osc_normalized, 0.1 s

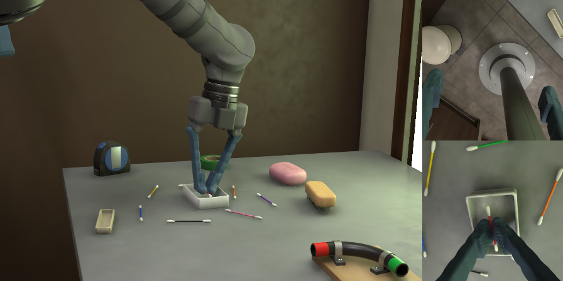R 601 -243 29, -15 10 -98, 68 -71 -17, 0. L 391 67 289, 0 0 -100, -34 -94 0, 124. Camera -480 -682 405, 90 36 -24, 37 -93 1

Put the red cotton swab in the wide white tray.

[-0.002, 0.000, -0.010, 0.000, 0.000, 0.000, 0.99, 0.000, 0.000, 0.000, 0.000, 0.000, 0.000, -1.00]
